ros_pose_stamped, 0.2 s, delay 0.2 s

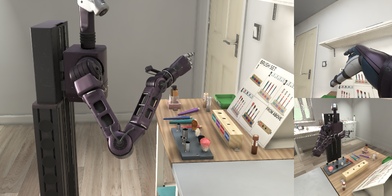R 456 -20 294, 33 93 -17, 63 -8 77, 60, tips 13 -11 103, 13 88 104, 5 37 62, -8 33 56, -18 32 50. Base. Camera 387 -1497 637, -6 95 -32, 100 6 1
pose: {position: {x: 0.4561, y: -0.0202, z: 0.2943}, orientation: {x: -0.371, y: -0.670, z: -0.634, w: 0.106}}
gripper: {position: 0.0603}
thumb: {thumb_x: 0.0127, thumb_y: -0.0106, thumb_z: 0.1032}
index: {index_x: 0.0133, index_y: 0.0877, index_z: 0.1044}
middle: {middle_x: 0.0048, middle_y: 0.0370, middle_z: 0.0621}
ring: {ring_x: -0.0084, ring_y: 0.0333, ring_z: 0.0558}
little: {little_x: -0.0176, little_y: 0.0324, little_z: 0.0501}
base: {forward: 0.0000, left: 0.0000, turn_left: 0.000}

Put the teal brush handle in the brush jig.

pose: {position: {x: 0.4203, y: 0.0586, z: 0.2704}, orientation: {x: -0.228, y: -0.857, z: -0.459, w: -0.049}}
gripper: {position: 0.0601}
thumb: {thumb_x: 0.0125, thumb_y: -0.0103, thumb_z: 0.1033}
index: {index_x: 0.0138, index_y: 0.0890, index_z: 0.1043}
middle: {middle_x: 0.0047, middle_y: 0.0370, middle_z: 0.0620}
ring: {ring_x: -0.0085, ring_y: 0.0341, ring_z: 0.0554}
little: {little_x: -0.0180, little_y: 0.0329, little_z: 0.0507}
base: {forward: -0.0001, left: -0.0001, turn_left: 0.000}
